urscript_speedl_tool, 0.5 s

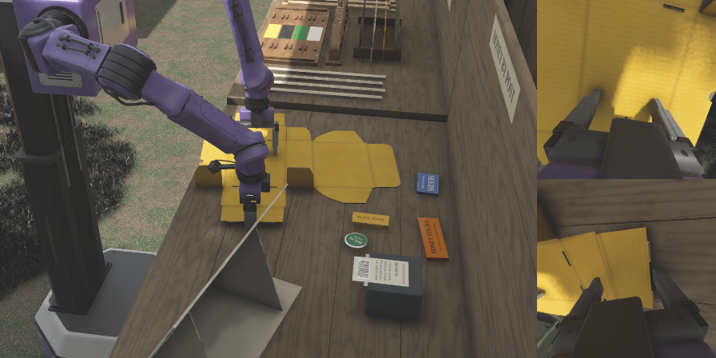R -39 982 1309, 1 97 25, -3 25 -97, 90. L -29 993 1595, 0 97 -26, -100 0 2, 91. Base. Camera 1011, 0 56 83, 100 0 0

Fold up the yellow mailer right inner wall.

speedl(in_tool([0.001, -0.043, -0.030, 0.11, 0.01, 0.00]), a=5) # right
rq_move(11) # right
speedl(in_tool([0.000, 0.000, 0.000, 0.00, 0.00, 0.00]), a=5) # left
rq_move(8) # left
set_base([0.000, 0.000, -0.002])
